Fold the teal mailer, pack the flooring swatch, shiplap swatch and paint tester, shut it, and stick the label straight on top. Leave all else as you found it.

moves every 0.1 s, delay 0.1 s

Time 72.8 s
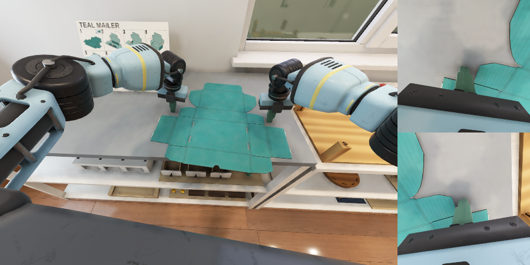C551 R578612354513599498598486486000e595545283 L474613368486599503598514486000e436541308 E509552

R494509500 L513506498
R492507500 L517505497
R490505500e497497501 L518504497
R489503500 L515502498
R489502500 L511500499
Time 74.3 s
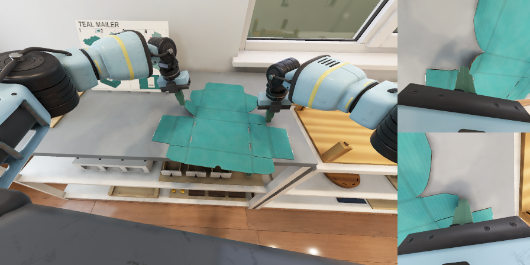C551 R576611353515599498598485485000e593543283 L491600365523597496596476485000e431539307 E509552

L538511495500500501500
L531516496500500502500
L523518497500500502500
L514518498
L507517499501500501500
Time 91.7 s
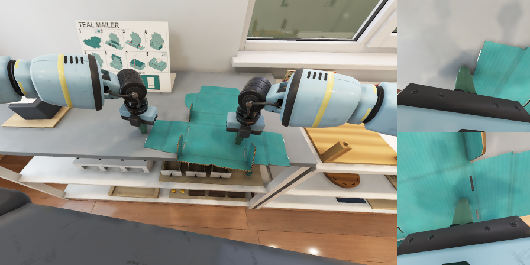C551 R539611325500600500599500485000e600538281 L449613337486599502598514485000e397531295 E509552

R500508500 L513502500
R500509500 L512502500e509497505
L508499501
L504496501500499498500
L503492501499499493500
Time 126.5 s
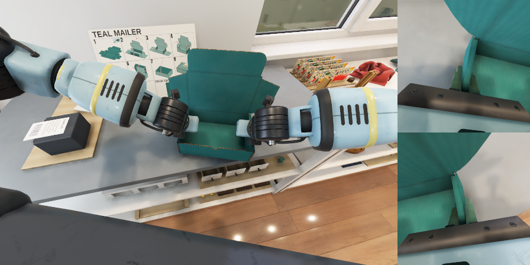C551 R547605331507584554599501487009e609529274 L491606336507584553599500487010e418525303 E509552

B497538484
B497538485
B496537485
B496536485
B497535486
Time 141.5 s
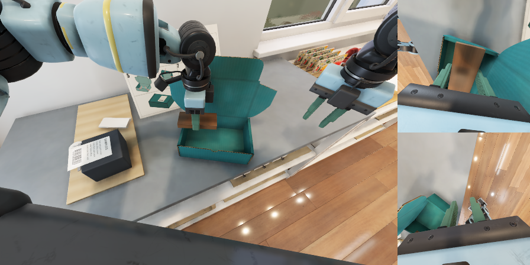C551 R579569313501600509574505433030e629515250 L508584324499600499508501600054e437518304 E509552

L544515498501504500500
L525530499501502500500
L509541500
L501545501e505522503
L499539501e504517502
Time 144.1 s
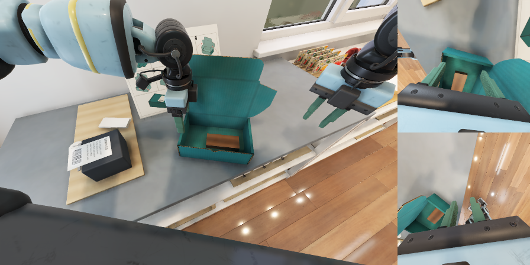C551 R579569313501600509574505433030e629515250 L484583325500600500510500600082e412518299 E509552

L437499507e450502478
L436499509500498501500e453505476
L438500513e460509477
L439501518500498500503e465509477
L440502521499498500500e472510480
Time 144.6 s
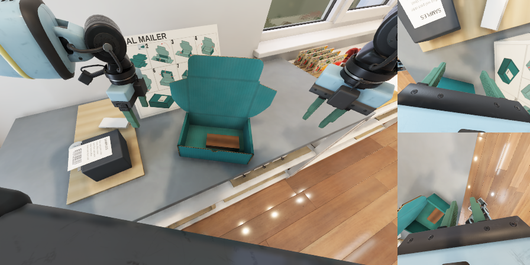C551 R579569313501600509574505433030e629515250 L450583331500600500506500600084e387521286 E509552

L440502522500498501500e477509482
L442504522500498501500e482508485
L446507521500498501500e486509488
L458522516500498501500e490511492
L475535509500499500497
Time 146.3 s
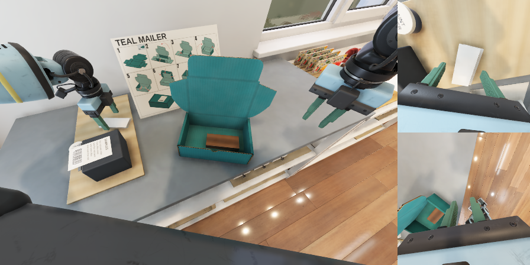C551 R579569313501600509574505433030e629515250 L417607345500600500503500600082e378534281 E509552

L500510500
hold
hold
L500499500500500500467
hold
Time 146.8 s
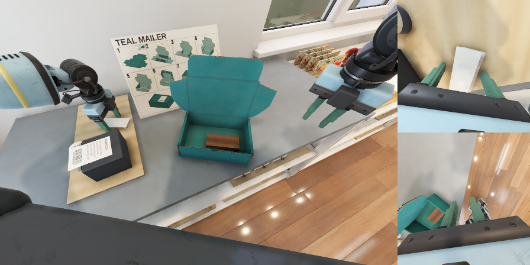C551 R579569313501600509574505433030e629515250 L417610345500600500503500600079e378535281 E509552

hold
hold
L501498500
L501487500
Re500501500 L500473500e498488497
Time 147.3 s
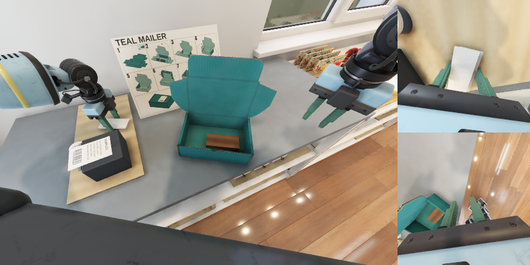C551 R579569313501600509574505433030e629515250 L417609345500600500503500600057e378534281 E509552

L500459500e498483495
L500452499e498484495
L500456499e499487496
L500468500e500489497
L500482500
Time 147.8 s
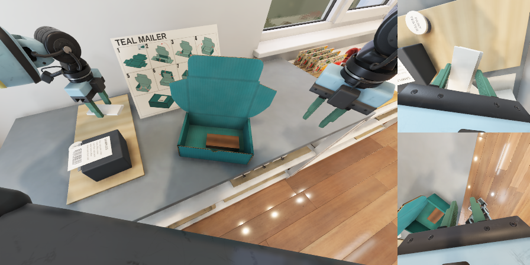C551 R579569313501600509574505433030e629515250 L417587345500600500503500600057e377526278 E509552

hold
hold
hold
L512500496
L527499490500501500500
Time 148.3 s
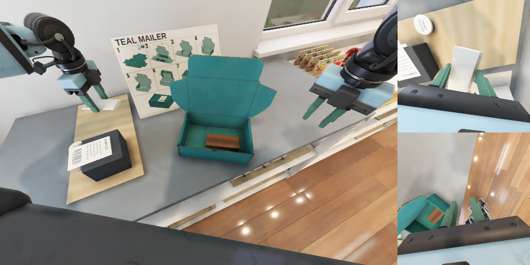C551 R579569313501600509574505433030e629515250 L419584344500600500503500600057e378526279 E509552

L543498484500502500500
L554497479500503499500e513492511
L558497477500503499500e518488514
L559497476500502500500
L559498478499502500500
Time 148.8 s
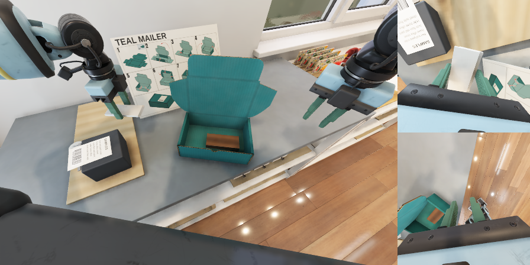C551 R579569313501600509574505433030e629515250 L450583332499600500508500600057e386521286 E509552

L560498480499503499500
L562499485e539491523
L562501491500501499500e546490523
L562502495500501500500
L563502495500501500500
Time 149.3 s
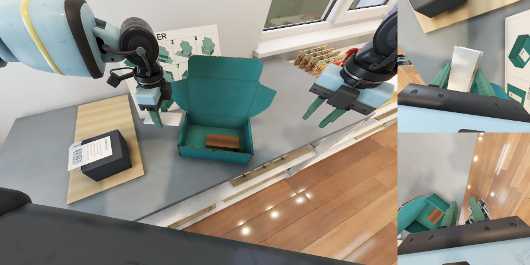C551 R579569313501600509574505433030e629516250 L480583326499600500510500599057e409517298 E509552

L564502496500501499500
L563502496500501499500
L562503495e557501507
L561504495501501499500e557502503
L549513497e546508501
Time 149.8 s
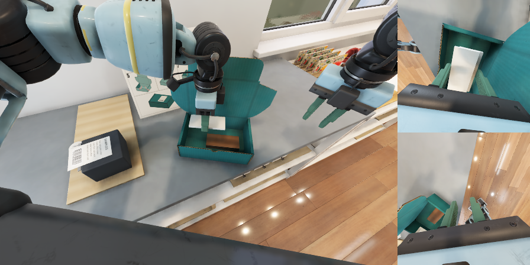C551 R579569313501600509574505433030e629515250 L515585323499600500512501599057e441518304 E509552

L535524498500501500500
L517536500500501500500
L504542501
L499536501
L499524500
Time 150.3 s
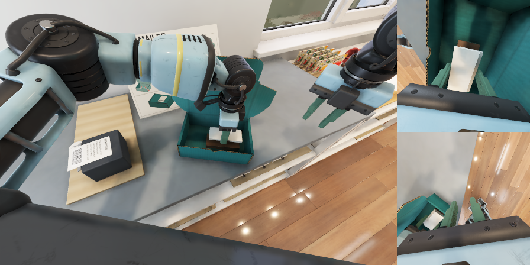C551 R579569313501600509574505433030e629515250 L524602323500600500513501599057e452529305 E509552

L499514500
L499509500500500500518
L500504501
hold
hold
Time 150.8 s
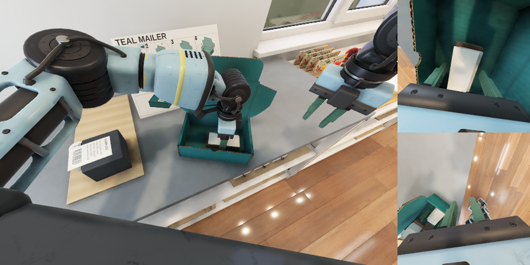C551 R579569313501600509574505433030e629515250 L524607323500600500513500599075e452531306 E509552

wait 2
L500487499
L499472498
L497456498
L492450498
L475460500500501500500e474475497
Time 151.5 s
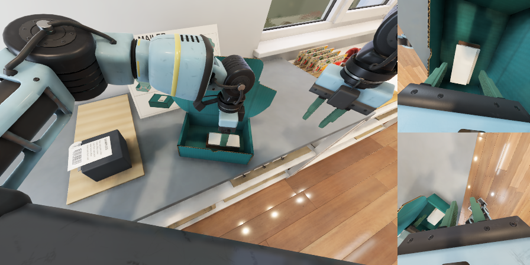C551 R579569313501600509574505433030e629515250 L523593322500600500513500599075e448522305 E509552

L457476503500502500500e459482498
L443489505500502500500e447490497
L437495506500502500500e441496494
L435498506500503500500e442499490
L435498506499503501500
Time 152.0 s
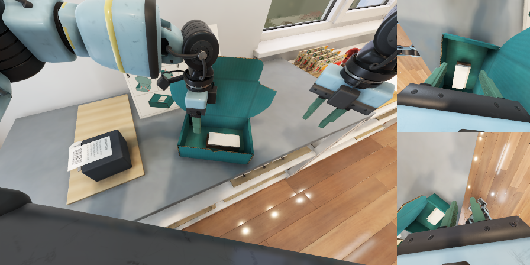C551 R579569313501600509574505433030e629515250 L493583324501600501517499598075e419517301 E509552

L434497506499502501500
L435498505500502501500
L435499502500503501500e449505474
L436499498500503500500e450505469
L436499492500502500500e452508465
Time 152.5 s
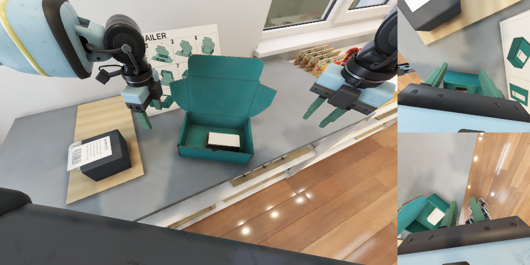C551 R579569313501600509574505433030e629515250 L460582326500600500522500598075e389520288 E509552

L436500487500502501500
L437500486500503501500
L436500486
L437500486499502501500
L436501485500503501500
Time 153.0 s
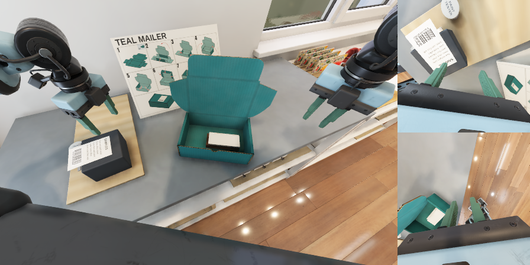C551 R579569313501600509574505433030e629515250 L425581319500600500526500597075e367529264 E509552

L440503486500503501500
L447508488500502501497
L465521492
L483531497
L494530500
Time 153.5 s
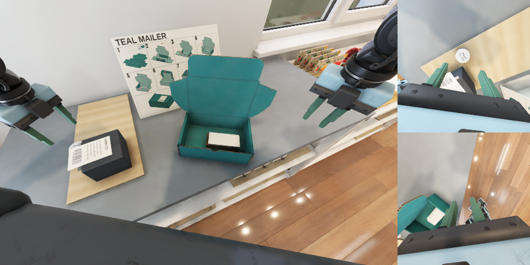C551 R579569313501600509574505433030e629515250 L400588313500600500530500595072e359538247 E509552

L499522500
L501511500500500500500
L500504500
hold
L500500500
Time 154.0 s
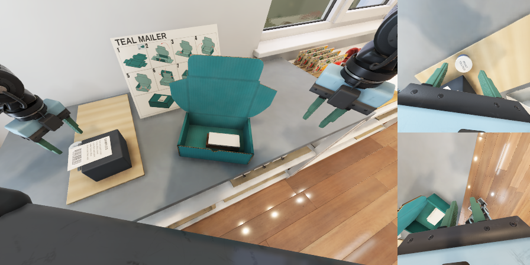C551 R579569313501600509574505433030e629515250 L399596313500600500530500595072e358539247 E509552

L500501500
L500509499
L499518498
L499522498
L499521499
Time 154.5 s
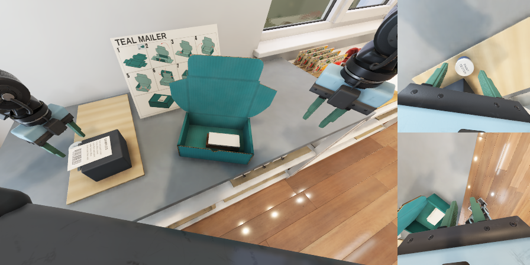C551 R579569313501600509574505433030e629515250 L398602312500600500530500595072e358540246 E509552

L499518500
L500514500
L500508500
hold
hold
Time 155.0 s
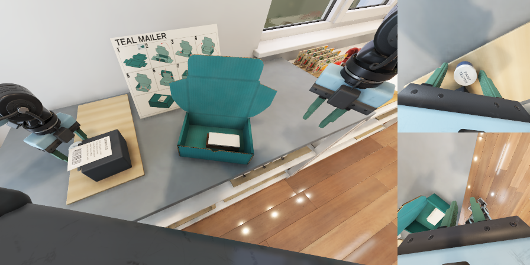C551 R579569313501600509574505433030e629515250 L398609312500600500530500595072e359541247 E509552

L500499500500500500466
hold
hold
hold
hold
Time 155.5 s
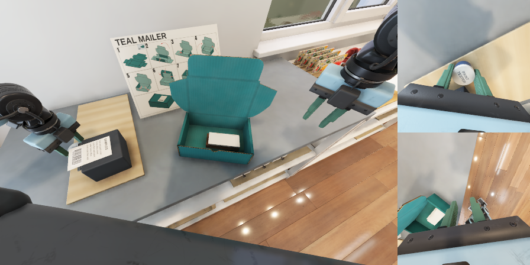C551 R579569313501600509574505433030e629515250 L398609312500600500530500595045e359541247 E509552

hold
L500498500
L500487500
L501473500
L501460500
L500452500
L500456500
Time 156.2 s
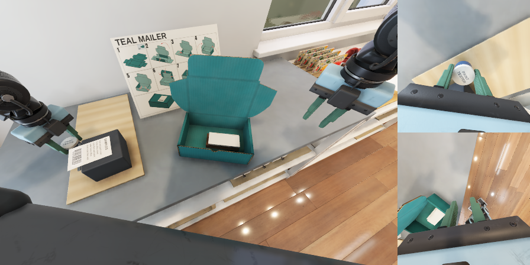C551 R579569313501600509574505433030e629515250 L398595312500600500530500595045e358539246 E509552

L500467500
L500482500
hold
hold
hold
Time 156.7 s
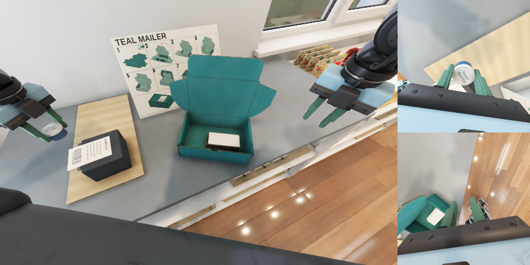C551 R579569313501600509574505433030e629515250 L398583312500600500530500595045e358538247 E509552

hold
L513500503
L527499507500499500500
L543499511500498500500
L556499514500497499500
L561499515500497499500
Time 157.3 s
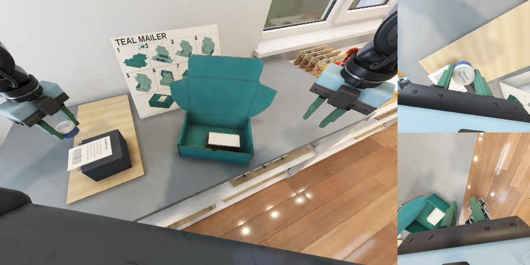C551 R579569313501600509574505433030e629515250 L412583316500600500528500596045e364534260 E509552

L561499514500497500500e528485545
L560498514500497500500e533483544
L561498514500497499500
L560499514500496499500
L561499513
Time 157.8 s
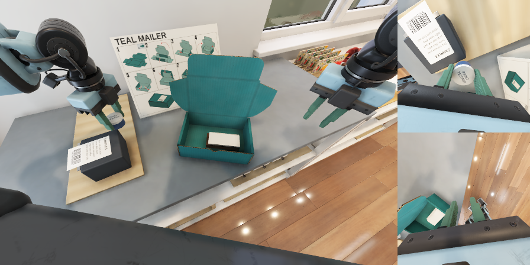C551 R579568313501600509574505433030e629515250 L446582323500600499522501598045e383527284 E509552

L561501509501497500500
L562501504501497500500e547492529
L561503500500497499500e549493525
L561504499500497499500e551497522
L559506498e550500518
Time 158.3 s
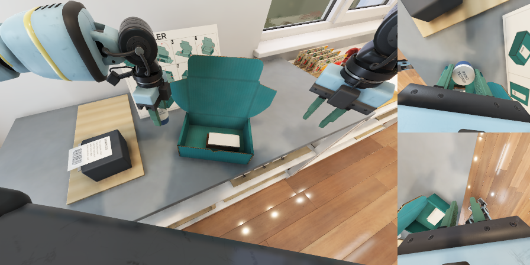C551 R579569313501600509574505433030e629516250 L480584327500600500516501599045e410524301 E509552

L554509498500498499500
L537522498
L519535499501499500500
L506543501
L500543501
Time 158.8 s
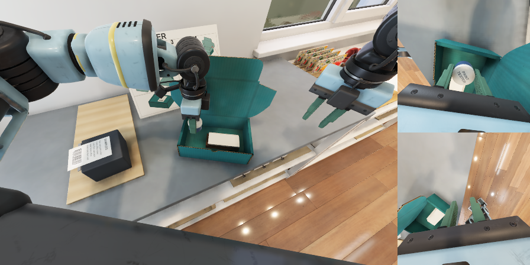C551 R579569313501600509574505433030e629515250 L500596326500600500513500599045e427532306 E509552

L499535500
L500523500
L500514500
L499508500500500500519
hold
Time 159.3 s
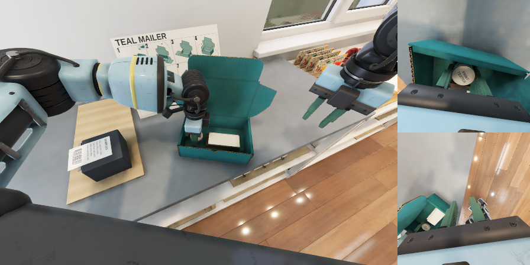C551 R579569313501600509574505433030e629515250 L500610326500600500513500599045e427538306 E509552

L500501500
hold
hold
hold
R496497501500504500500 L500490499
